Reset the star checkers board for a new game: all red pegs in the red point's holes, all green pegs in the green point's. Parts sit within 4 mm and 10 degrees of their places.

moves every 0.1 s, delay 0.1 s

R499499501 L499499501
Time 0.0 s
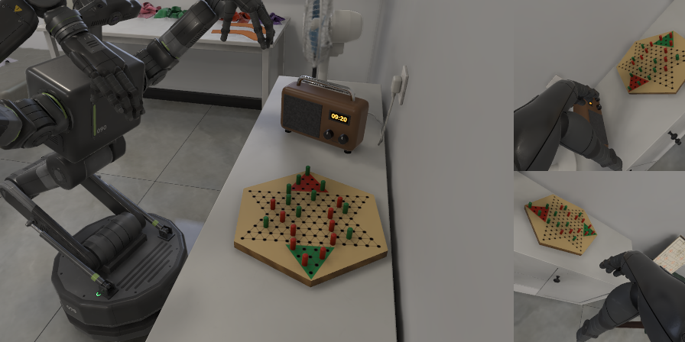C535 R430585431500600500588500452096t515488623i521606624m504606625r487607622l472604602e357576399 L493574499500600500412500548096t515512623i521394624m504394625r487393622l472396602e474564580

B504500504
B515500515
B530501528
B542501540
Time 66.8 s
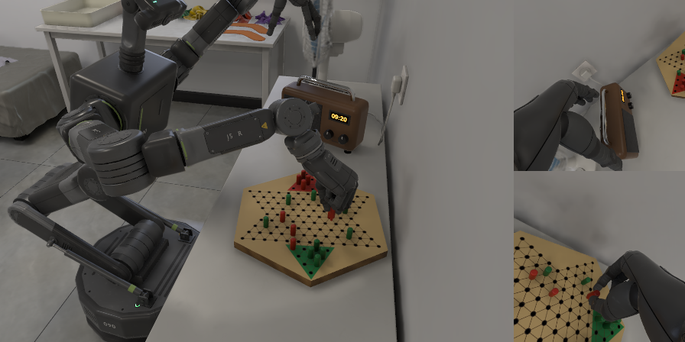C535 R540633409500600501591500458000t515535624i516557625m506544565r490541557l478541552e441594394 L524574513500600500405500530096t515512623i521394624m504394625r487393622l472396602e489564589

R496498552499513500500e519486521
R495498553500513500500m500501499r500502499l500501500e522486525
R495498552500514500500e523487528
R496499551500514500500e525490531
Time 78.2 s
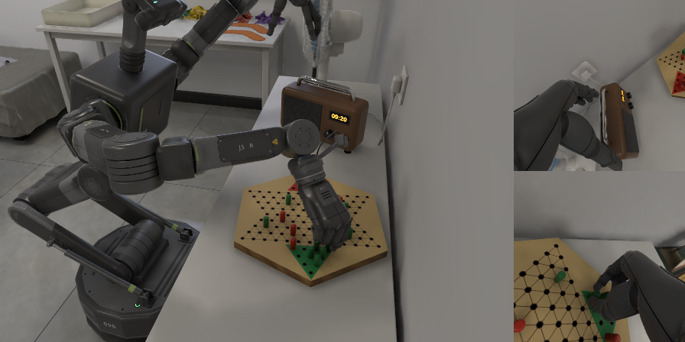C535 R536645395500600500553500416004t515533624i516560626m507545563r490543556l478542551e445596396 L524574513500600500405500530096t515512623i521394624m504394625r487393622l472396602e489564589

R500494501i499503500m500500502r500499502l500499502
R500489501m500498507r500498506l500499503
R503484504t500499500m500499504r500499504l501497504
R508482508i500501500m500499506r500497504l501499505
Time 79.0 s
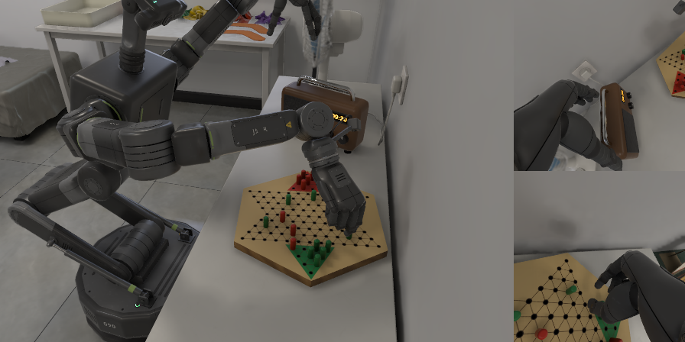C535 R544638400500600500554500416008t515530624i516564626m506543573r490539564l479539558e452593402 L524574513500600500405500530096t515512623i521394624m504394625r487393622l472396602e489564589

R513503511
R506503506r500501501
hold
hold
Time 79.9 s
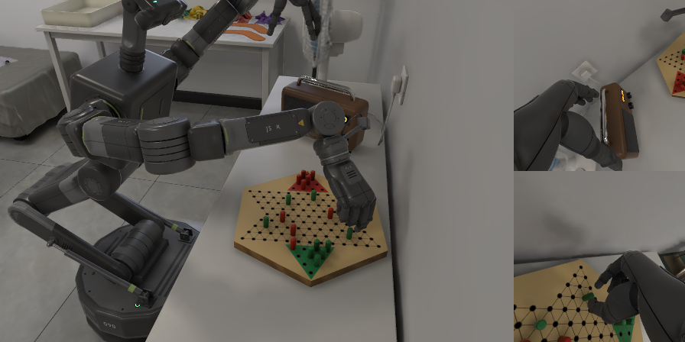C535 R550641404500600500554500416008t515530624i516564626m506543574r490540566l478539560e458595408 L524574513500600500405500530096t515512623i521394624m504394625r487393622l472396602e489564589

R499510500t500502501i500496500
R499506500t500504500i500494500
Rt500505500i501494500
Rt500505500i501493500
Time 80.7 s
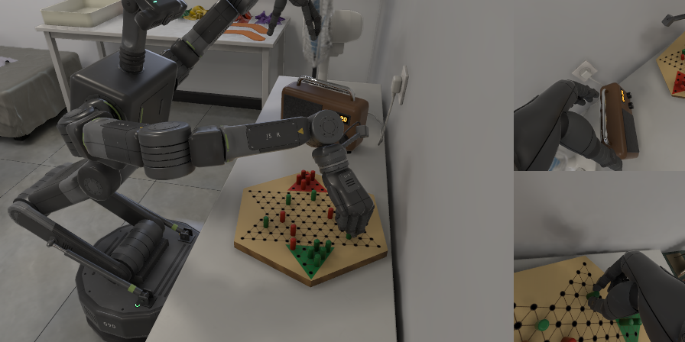C535 R549645404500600500554500416001t515534625i516557626m506543574r490540566l479539559e458597407 L524574513500600500405500530096t515512623i521394624m504394625r487393622l472396602e489564589

R499494501t501512496m500500497r500500497l501500497
R499490500t501512496i502488496m500500497r500500497
R499487500m500500497r500500497l500500498
R499481500m500500497r500500497l500500498
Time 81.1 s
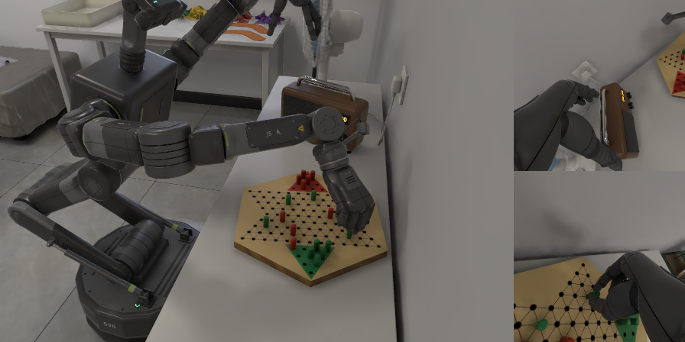C535 R549643404500600500554500416000t515535624i516557626m506544570r490540562l479539556e458596408 L524574513500600500405500530096t515512623i521394624m504394625r487393622l472396602e489564589

R498477500
R493479497m500500497r500501497l500501498e496489500
R487484492
R478490484m500500497l500501498
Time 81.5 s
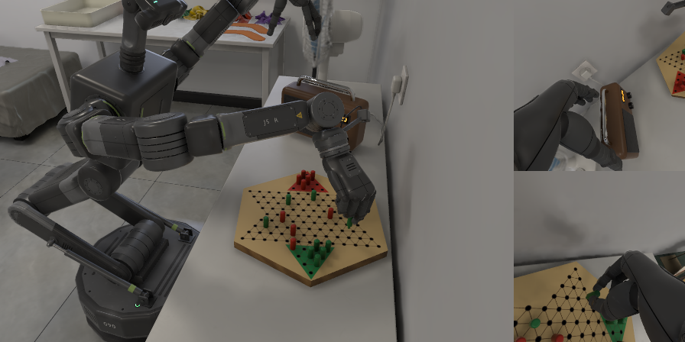C535 R548635403500600500554500416000t515535624i516557626m506544566r490540558l479540553e457593408 L524574514500600500405500530096t515512623i521394624m504394625r487393622l472396602e489564589

R470495478m500500497r499501498l500501498
R464498474
R463500474m500501498r500501499l500501499
R465503475e469502476
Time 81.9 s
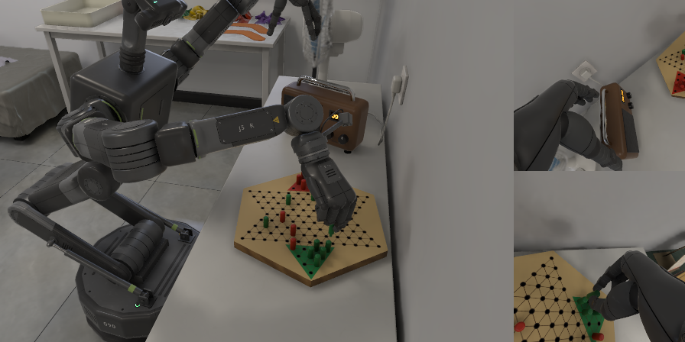C535 R535633394500600500553500416000t515535624i516557626m506544563r490541556l478541551e446591398 L524574513500600500405500530096t515512623i521394624m504394625r487393622l472396602e489564589

R470508479r500502499
R479513486
R487516492
R494515497
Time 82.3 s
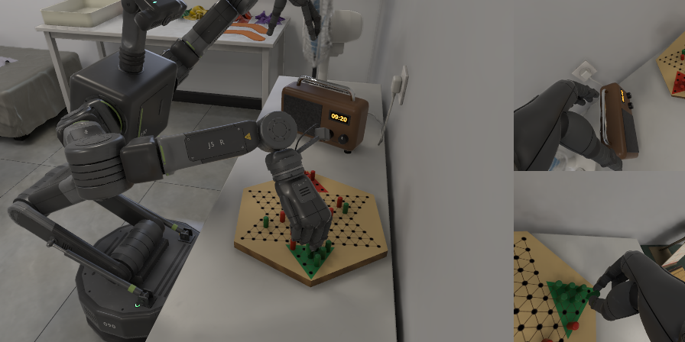C535 R524638386500600500554500416001t515535624i516557626m506545562r490543555l478542551e434593389 L524574513500600500405500530096t515512623i521394624m504394625r487393622l472396602e489564589

R498510499
R499505501
R499501501
hold
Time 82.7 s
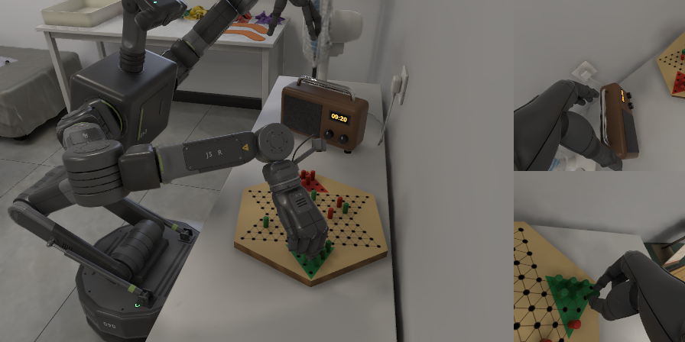C535 R524642385500600500554500416001t515535624i516557626m506545562r490543555l478542551e432596388 L524574513500600500405500530096t515512623i521394624m504394625r487393622l472396602e489564589

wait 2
R500500501
R500502501
R499503501
hold
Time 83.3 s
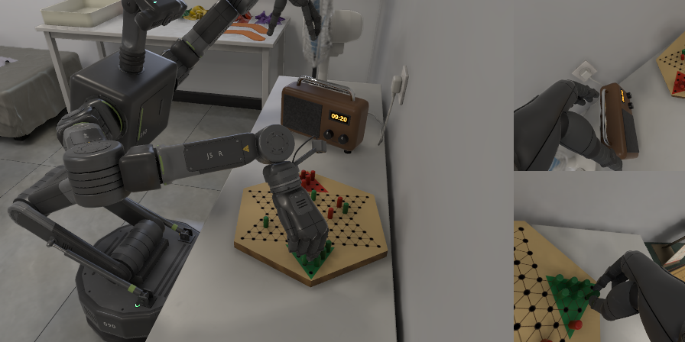C535 R524643385500600500554500416001t515535624i516557626m506545562r490543555l478542551e432596388 L524574513500600500405500530096t515512623i521394624m504394625r487393622l472396602e489564589

R499500500
hold
hold
hold
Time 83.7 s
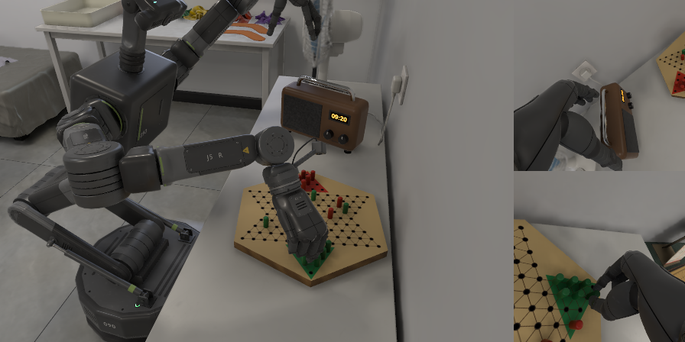C535 R524643385500600500554500416001t515535624i516557626m506545562r490543555l478542551e432596388 L524574513500600500405500530096t515512623i521394624m504394625r487393622l472396602e489564589

R499501501
R499504501t501509498i501491497
R499504501t500503499i500497499
Rt500499500i500501500
Rt500499500i500501500
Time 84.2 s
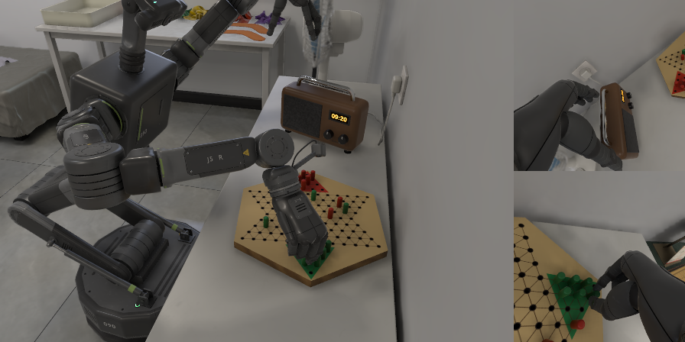C535 R524645385500600500554500416001t515534624i516557626m506545562r490543555l478542551e432597387 L524574513500600500405500530096t515512623i521394624m504394625r487393622l472396602e489564589

Rt500499500i500502500
Rt500498500i500502500
Rt500495500i499506500m500500502r500499501l500499501
R500494501t500496500i499505500r500499502
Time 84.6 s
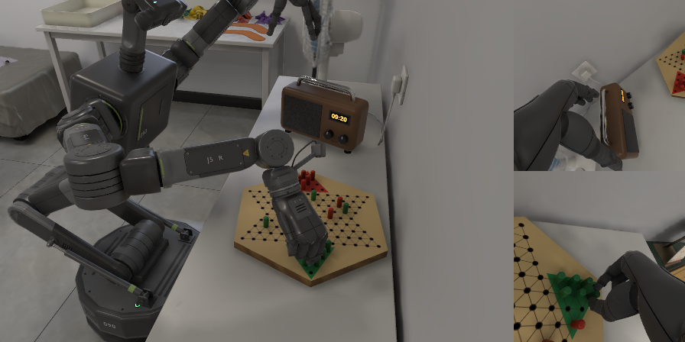C535 R524645385500600500554500416005t515532624i516559626m506545562r490543555l478542551e432597387 L524574513500600500405500530096t515512623i521394624m504394625r487393622l472396602e489564589

R499489502t500499500m500499507r500498506l501498505
R498484508500499500500m500499504r500499504l501499503
R496482517500497500500m500499507r500499506l501499505e501490503
R494485529500495500500m500500505r500499505l500499504e500489503
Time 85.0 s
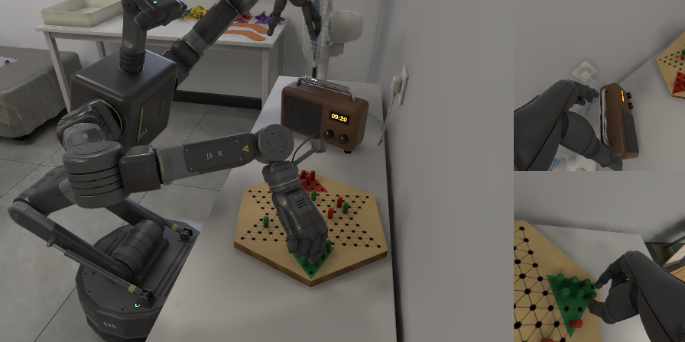C535 R523642386500600500554500416009t515530624i515564626m506544568r490541560l479540555e432596388 L524574513500600500405500530096t515512623i521394624m504394625r487393622l472396602e489564589

R492491538500494500500m500500505l500499504e500493503
R491498540500493500500r500500502l500500502e502497502
R492502536500494500500e503499502
R495503524500496500500e504500502
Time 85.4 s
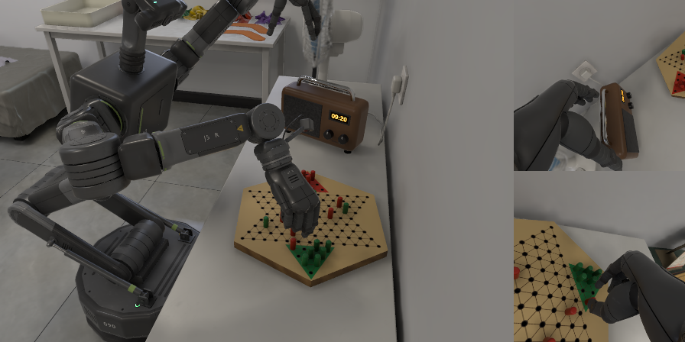C535 R521638400500600500561500421009t515530624i515564626m506543574r490540565l478539559e432593388 L524574513500600500405500530096t515512623i521394624m504394625r487393622l472396602e489564589

R497503513e503500502
R499501505501499500500
hold
R499498500
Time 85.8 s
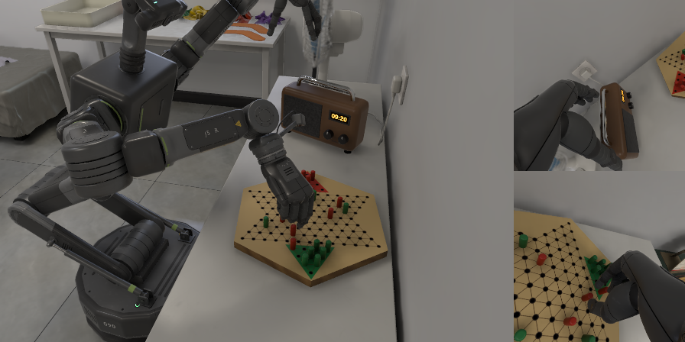C535 R520640407500600500564500423009t515530624i515564626m506543574r490540566l478539560e433592389 L524574513500600500405500530096t515512623i521394624m504394625r487393622l472396602e489564589

hold
hold
R499504500
R499509500
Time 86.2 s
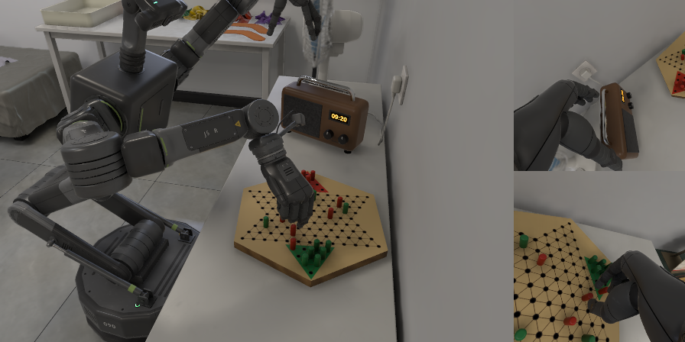C535 R520640407500600500564500423009t515530624i515564626m506543574r490540566l478539560e432592389 L524574513500600500405500530096t515512623i521394624m504394625r487393622l472396602e489564589

R499511501
R499510501t500503500i500495500
R499506501t500505500i501493500
R499502500t500505500i501493500
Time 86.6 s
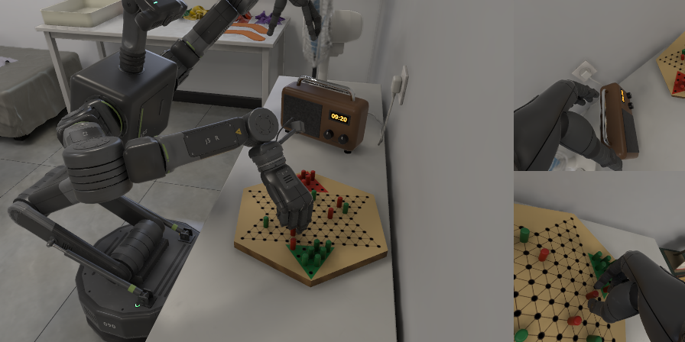C535 R519645407500600500564500423006t515531625i515562626m506543574r490540566l478539560e433594388 L524574513500600500405500530096t515512623i521394624m504394625r487393622l472396602e489564589

R499500501t500505500i501493500
Rt500501499i500497499
Rt500505498i501493497m500500499r500500499l500500499
Rt501510496i502489495m500500497r500500497l501500497
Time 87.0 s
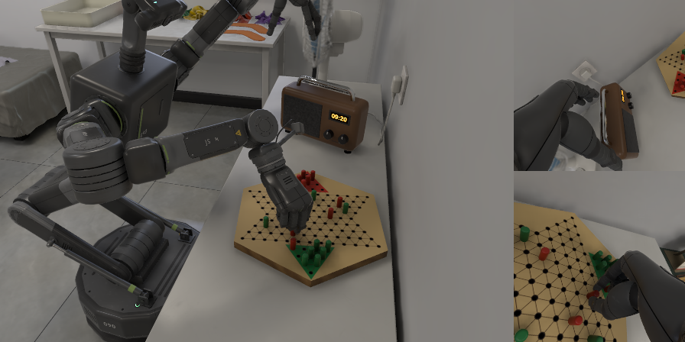C535 R519645407500600500564500423002t515534625i516557626m506543574r490540566l478539559e433595388 L524574513500600500405500530096t515512623i521394624m504394625r487393622l472396602e489564589

R499496500t501512496i502488495
R499493500i502489496m500500497r500500497l501501497
R499489501m500500497r500500497
R499487501m500500497r500500497l500500498
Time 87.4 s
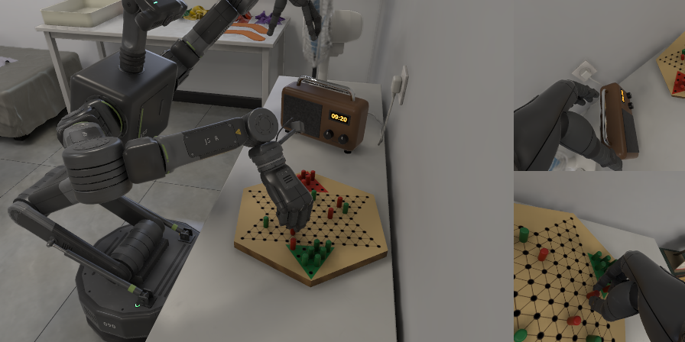C535 R519644407500600500564500423000t515535624i516556625m507544570r490540562l479540556e433595388 L524574513500600500405500530096t515512623i521394624m504394625r487393622l472396602e489564589

R500481501m500500497r500500497l500500498
R500477502
R500478508m500500497r500501497l500501498e503488506
R500483515
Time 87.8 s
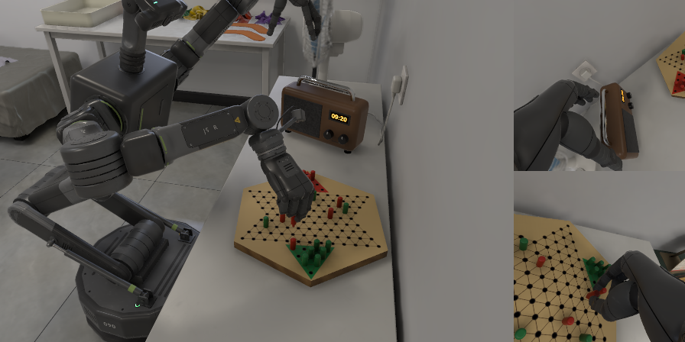C535 R519636407500600500564500423000t515535624i516557625m507544567r490540559l479540553e432592389 L524574513500600500405500530096t515512623i521394624m504394625r487393622l472396602e489564589

R501490526m500500497l500501498
R503496537t502511497r499501499
R504498543
R503499545m500501499r499501499l500501499e522490520
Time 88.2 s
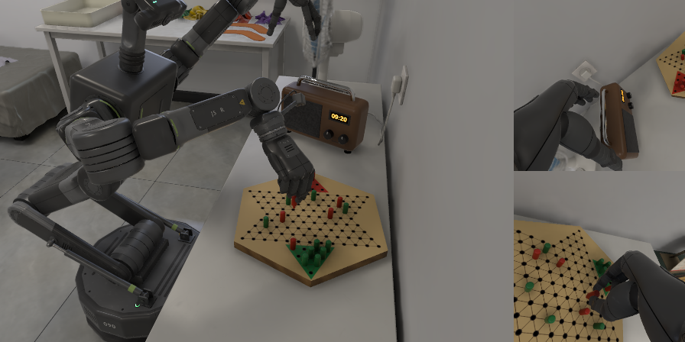C535 R521633419500600500564500423000t515535624i516557625m507544564r490542557l478541551e437588393 L524574513500600500405500530096t515512623i521394624m504394625r487393622l472396602e489564589

R503499545
R503498545
R503499542
R502500537
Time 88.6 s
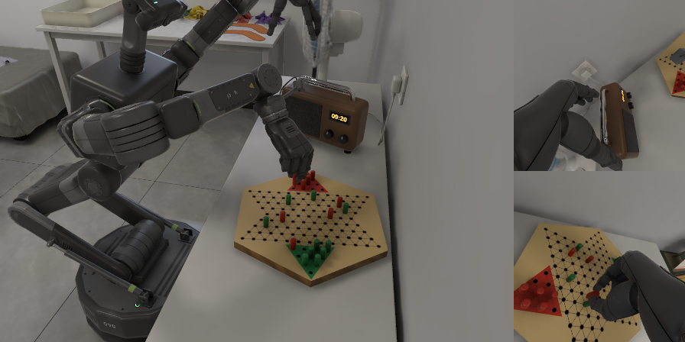C535 R522633438500600500564500423001t515535624i516557625m507545563r490542556l478542551e447585402 L524574513500600500405500530096t515512623i521394624m504394625r487393622l472396602e489564589

R501503526
R500508515
R500514506
R500517501e503504501
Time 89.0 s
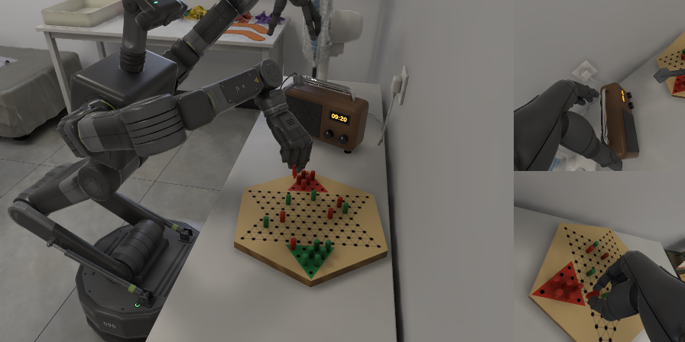C535 R523635448500600500564500423001t515535624i516557625m507545563r490542556l478542551e453585408 L524574514500600500405500530096t515512623i521394624m504394625r487393622l472396602e489564589

R499515500e502504500
R498510500
R498506500
hold
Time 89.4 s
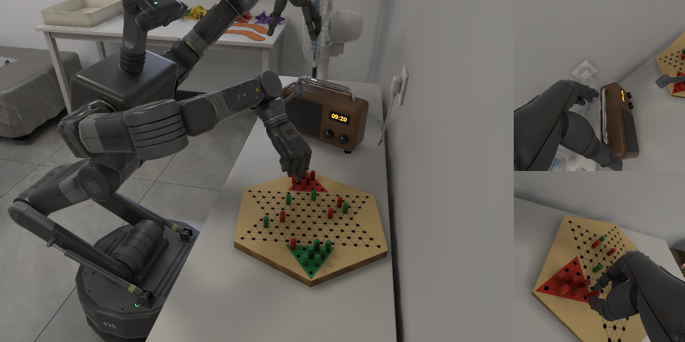C535 R523642448500600500564500423001t515535624i516557625m507545563r490542556l478542551e454587408 L524574514500600500405500530096t515512623i521394624m504394625r487393622l472396602e489565589

hold
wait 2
R500499499
hold
hold
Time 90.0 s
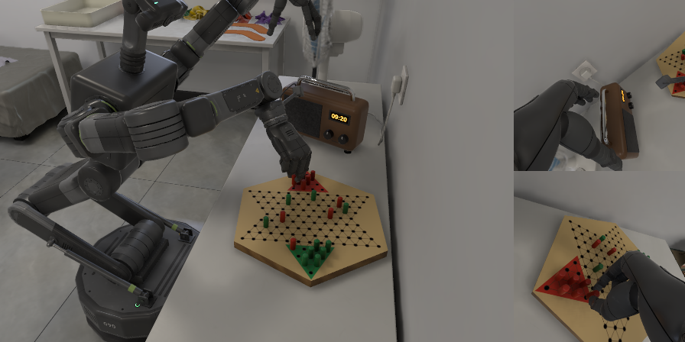C535 R523642448500600500564500423001t515535624i516557625m507545563r490542556l478542551e454587408 L524574514500600500405500530096t515512623i521394624m504394625r487393622l472396602e489564589

hold
R498500500
R498501500
R498502500
R499502500
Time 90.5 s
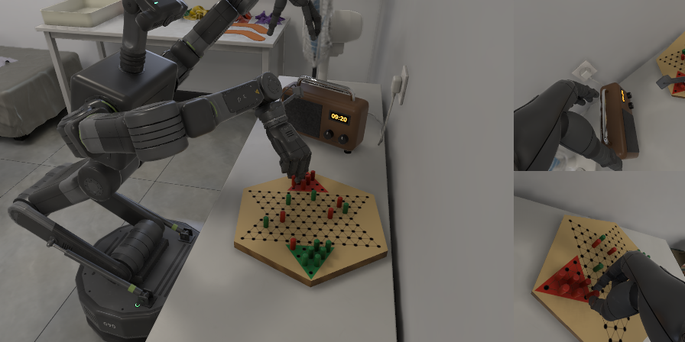C535 R523642448500600500564500423001t515535624i516557625m507545563r490542556l478542551e454587408 L524574514500600500405500530096t515512623i521394624m504394625r487393622l472396602e489564589

R499502500
hold
hold
hold
R499502500
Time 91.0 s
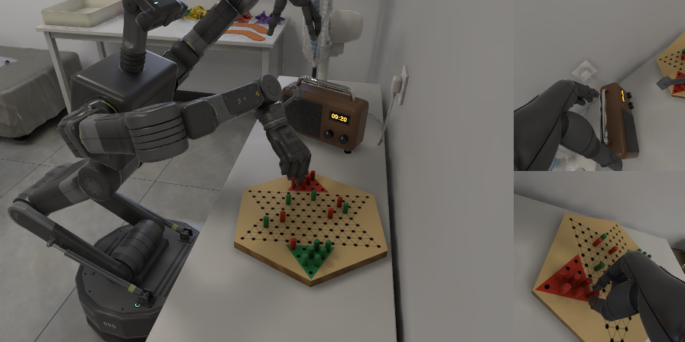C535 R523643448500600500564500423001t515535624i516557625m507545563r490542556l478542551e454588408 L524574514500600500405500530096t515512623i521394624m504394625r487393622l472396602e489564589

R499504500t501509497i501492497r500501500
R499504500t500503499i500497499r500501500
R499502500t500499500i500501500r500499500
Rt500499500i500501500r500499500
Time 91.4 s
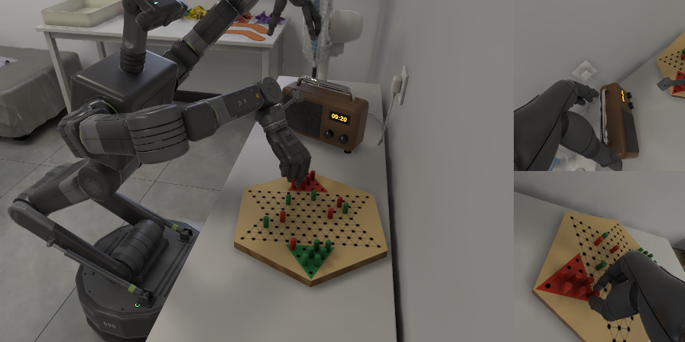C535 R523645448500600500564500423002t515534624i516557626m507545563r490543556l478542551e455588408 L524574514500600500405500530096t515512623i521394624m504394625r487393622l472396602e489564589

Rt500498500i500502500
Rt500498500i500502500
R499498500t501496500i500503500
R499494500t500498500i499504500m500499503r500500503l500499501
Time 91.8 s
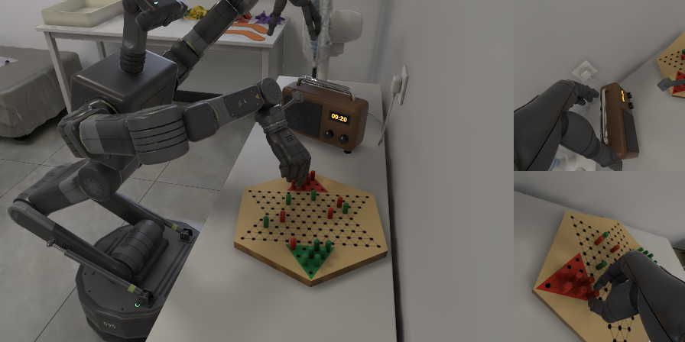C535 R523645448500600500564500423005t515532624i516560626m507545563r490542556l478542551e455589408 L524574514500600500405500530096t515512623i521394624m504394625r487393622l472396602e489564589

R500489500m500500504r500499504l501498505
R501484498500499500500m500497505r500499507l500498504
R504482493500497500500m500499506l501499505
R511485481500493500500r500499504l501499504
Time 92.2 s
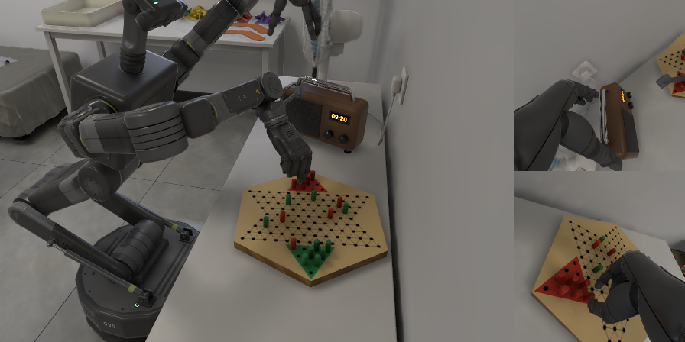C535 R524641447500600500565500424008t515530624i515563626m507542568r490541562l478540555e454587408 L524574514500600500405500530096t515512623i521394624m504394625r487393622l472396602e489564589

R519491470500488500500m499501504r500500502l501499504e489503487
R526496460500483500500r500500502l500500502
R530498455500481499500m500500502l500500501
R528501457500483499500m500501502r500500501
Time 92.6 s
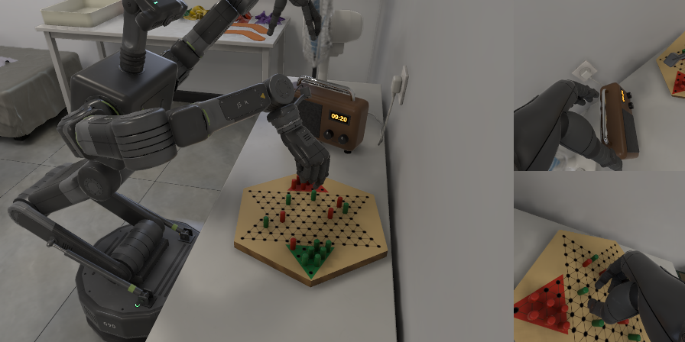C535 R533638434499600500578501438008t515530624i515564626m506543573r490540565l479539559e450588403 L524574514500600500405500530096t515512623i521394624m504394625r487393622l472396602e489564589

R523503465500486499500
R515503477499490499500
R507503489499495499500
R502501497
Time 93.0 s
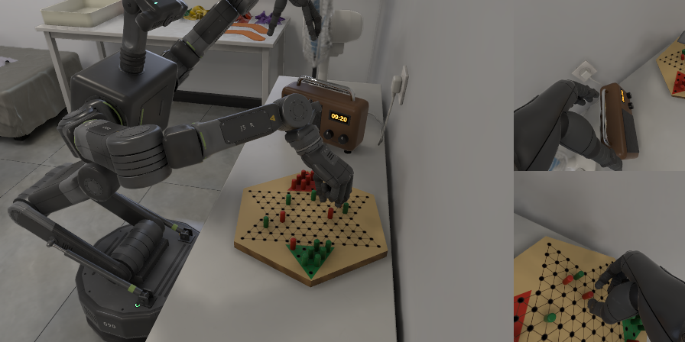C535 R542639421500600500588500453009t515530624i515564626m506544575r490540566l479539559e448594398 L524574513500600500405500530096t515512623i521394624m504394625r487393622l472396602e489564589

R499500500500500500500
hold
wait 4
R500499501
hold
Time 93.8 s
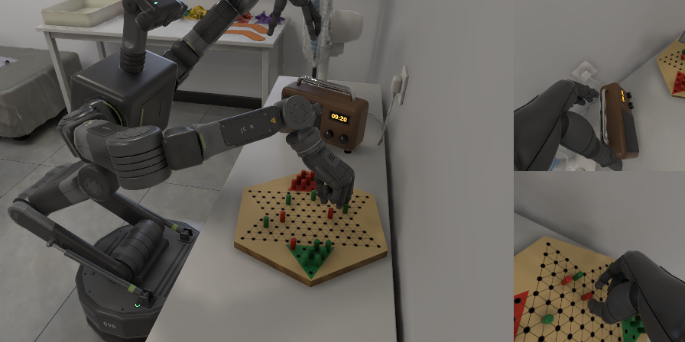C535 R542640420500600500588500453009t515530624i515564626m506544575r490540566l479539559e447595398 L524574513500600500405500530096t515512623i521394624m504394625r487393622l472396602e489564589

R499499501
hold
hold
R499503500e500498501
R499509501e501503500
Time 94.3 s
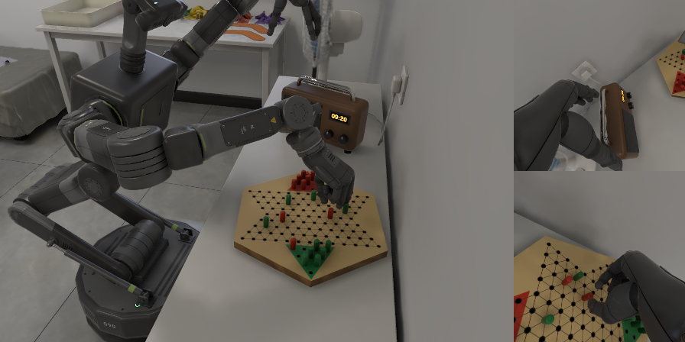C535 R542640421500600500588500453009t515530624i515564626m506544575r490540566l479539559e448595398 L524574513500600500405500530096t515512623i521394624m504394625r487393622l472396602e489564589

R499511501e501506499
R499511500t500502500i501496500e501506499
R499506500t500504500i501494500
R499502501i501494500
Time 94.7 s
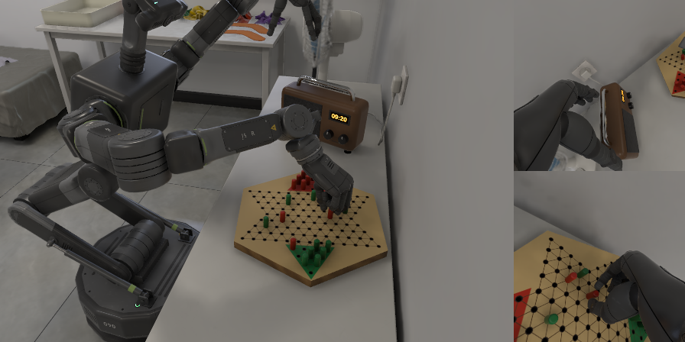C535 R542645421500600500588500453006t515531624i516561626m506544575r490540566l479539559e448596398 L524574513500600500405500530096t515512623i521394624m504394625r487393622l472396602e489564589

Rt500504500i500494500
Rt500504500i500497500
R499499500t500502499i500496498m500500499
R499499500t501506498i502491497m500500497r500500498l500500498
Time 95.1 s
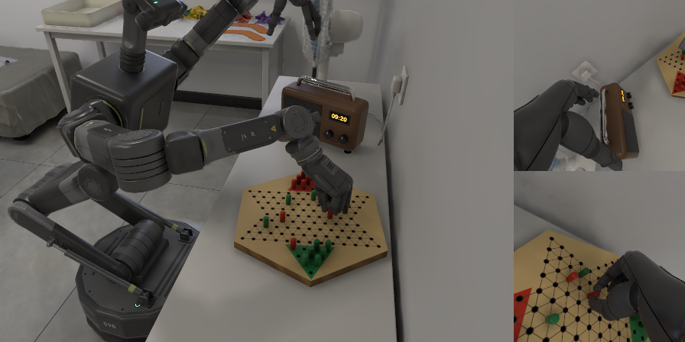C535 R542645421500600500588500453002t515534625i516558626m506544575r490540566l479539559e448596398 L524574513500600500405500530096t515512623i521394624m504394625r487393622l472396602e489564589

R499497500t501510496i502487495r500500497l501500497
R499494500i502489496m500500497r500500497
R499489501t501511497i502488496m500500497r500500497l501501497
R499486501i502489496m500500497r500500497
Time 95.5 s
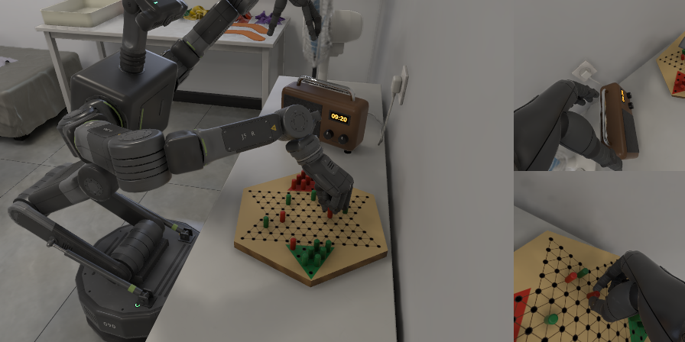C535 R542644420500600500588500453001t515534624i516556625m506544571r490540563l479539556e448596398 L524574513500600500405500530096t515512623i521394624m504394625r487393622l472396602e489564589

R499481501m500500497r500500497l500500498
R499478502500499500500m500500497r500501497l500500498
R499479508500497500500
R499484517500495500500m500500497r500501497l500501498
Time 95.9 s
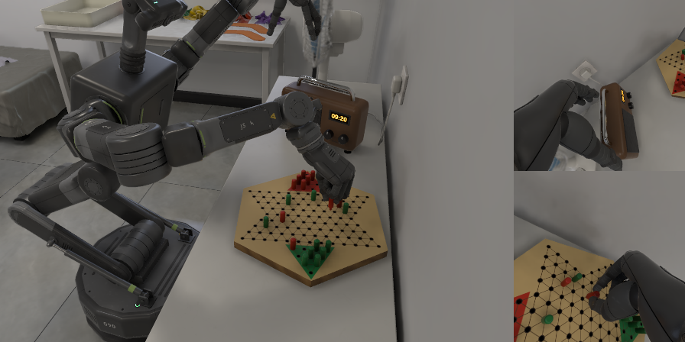C535 R542636421500600500589500454001t515534624i516556625m506544567r490541559l479540553e447594398 L524574513500600500405500530096t515512623i521394624m504394625r487393622l472396602e489564589

R498490531500491500500e505492508
R498496543500488500500m500500497r500501498
R498503546500487500500l500501499
R498509544500488500500
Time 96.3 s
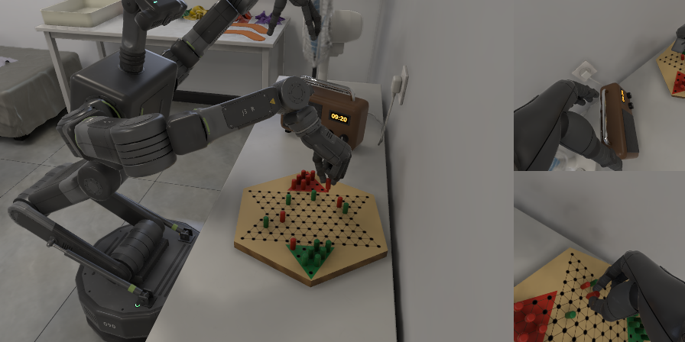C535 R542633435500600500594500467001t515534624i516556625m506544564r490542557l478541552e449590401 L524574513500600500405500530096t515512623i521394624m504394625r487393622l472396602e489564589

R498513531500491500500
R499515518501495500500
R499514508
R499511503
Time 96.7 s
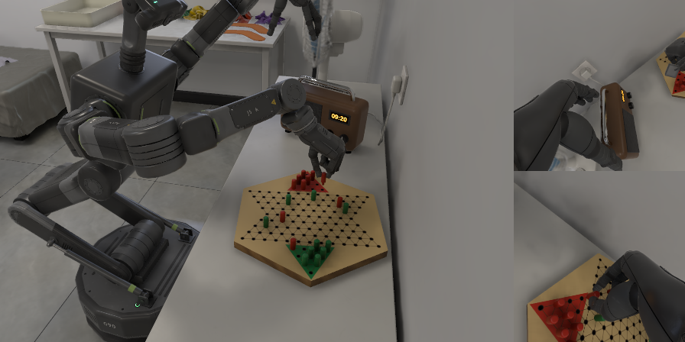C535 R541639447500600500597500478001t515534624i516556625m506544563r490542556l478541551e453593404 L524574514500600500405500530096t515512623i521394624m504394625r487393622l472396602e489564589

R499505500
hold
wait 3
R499499499
hold
